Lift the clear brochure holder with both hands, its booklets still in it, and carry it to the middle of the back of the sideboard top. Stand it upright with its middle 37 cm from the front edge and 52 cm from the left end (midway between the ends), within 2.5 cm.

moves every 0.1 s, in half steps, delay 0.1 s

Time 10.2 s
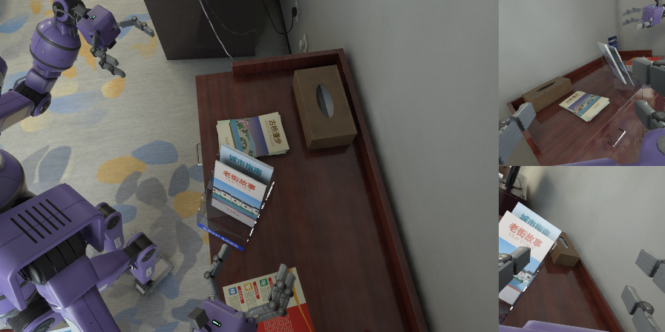C568 R500666268541507591586463464128e420725206 L418678405584507446446502416128e313726399

hold
R500502500 L500498500
R500506500e489494485 Le501502504
R500512500e481490475 Le503506508
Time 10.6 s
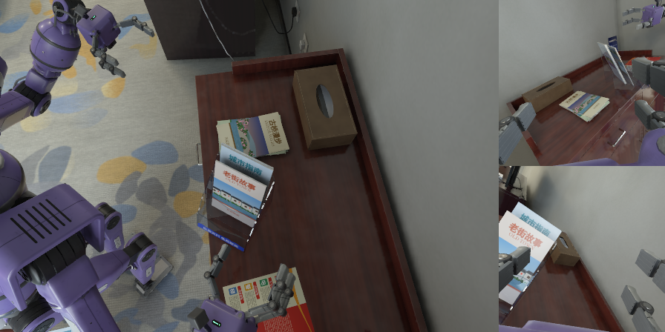C568 R500666268541507591586463464128e420725206 L418678405584507446446502416128e313726399

R500518500e481496475 Le503510509
R500524500e483502480 Le504512513
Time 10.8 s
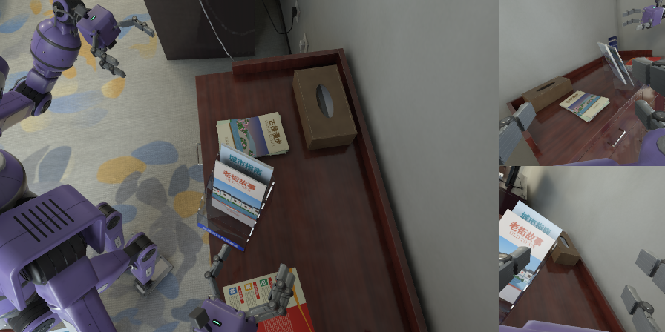C568 R500668268541507591586463464128e418724203 L418678405584507446446502416128e313727400

R500528500e483508482 L500498500e505514515
R500532500e484512484 Le506516517
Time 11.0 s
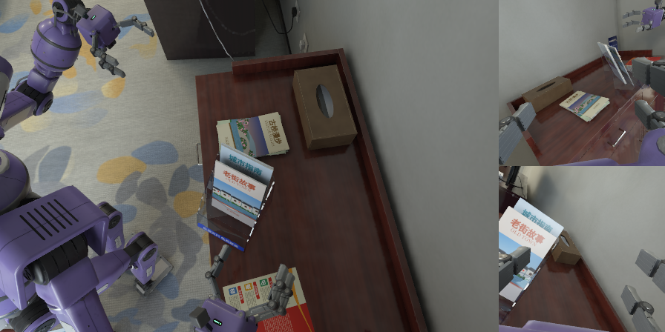C568 R500670268541507591586463464128e416724201 L417678405584507446446502416128e313728401

R500536500e487516486 Le507518521
R500538500e487518487 Le508520523
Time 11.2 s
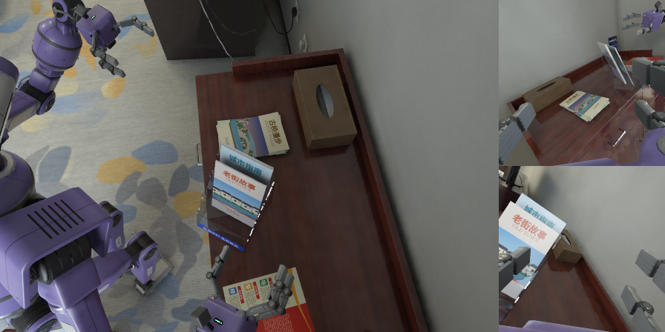C568 R501674268541507591586463464128e414726200 L417678406584507446446502416128e314730403

R500540500e488520489 Le510520522
R500542500e489522491 Le510520522
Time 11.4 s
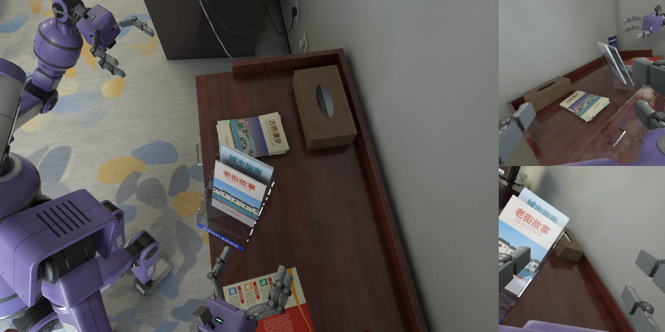C568 R501678268541507591586463464128e412728198 L417678406584507446446502416128e315732405

R500542500e489524493 Le510520524
R501542502e491524492 Le510520524
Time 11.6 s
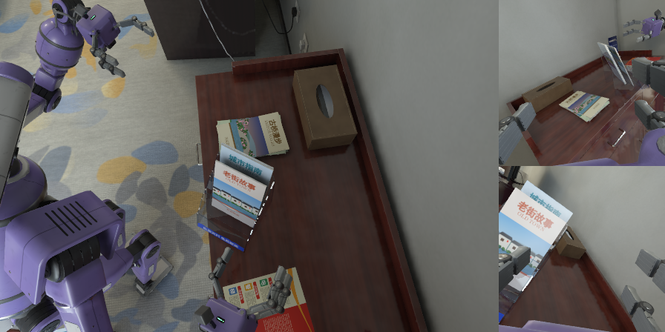C568 R501683268541507591586463464128e411730197 L417678405584507446446502416128e316734408

R500540500e492524494 Le510518524
R500538500e492522494 Le510518522
